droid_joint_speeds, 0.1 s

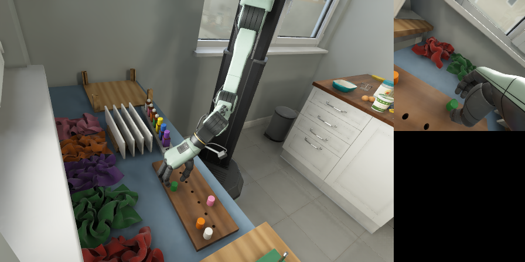R joints -5 27 83 -28 -83 46, 736 -23 71, 2 -1 -100, 72 -69 2, 39, tips 19 27 149, 31 85 150, 8 85 149, -14 49 80. Torso joints 630. Base. Camera 1262 152 709, -79 -20 -58, -36 92 17

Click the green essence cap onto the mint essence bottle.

[0.00, -0.03, -0.13, -0.01, 0.14, 0.08, 0.73, 0.000, 0.000, 0.000, 0.000, 0.000, 0.000, 0.000, 0.000, 0.000, 0.000, 0.000, 0.000, 0.000, 0.000, 0.000, 0.00]
